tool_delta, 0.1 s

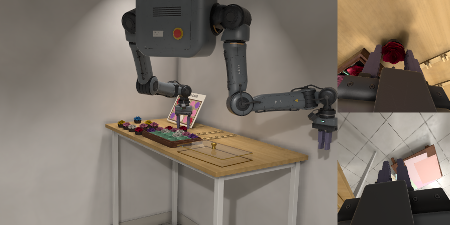R 645 413 1684, 0 100 0, 67 0 -74, 16. L 91 481 2399, 0 100 0, 97 0 -24, 48. Base. Camera 1299, 0 16 99, 100 -1 0

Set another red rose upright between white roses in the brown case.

R500500500500500500500 L500501494500500500497
